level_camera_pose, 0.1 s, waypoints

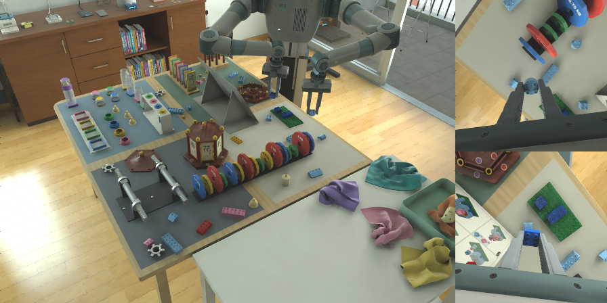R 242 1085 1790, 0 100 1, 94 1 -35, 31. L 408 1044 1564, 0 100 0, -100 0 10, 30. Base. Camera 2024, 0 64 77, 100 0 0
R560771698500600501594501465031 L602761641500600500400500510030 B500500500

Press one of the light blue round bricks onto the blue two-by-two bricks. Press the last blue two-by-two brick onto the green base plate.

R573778694500600500594500465021 L602761641500600500400500510000
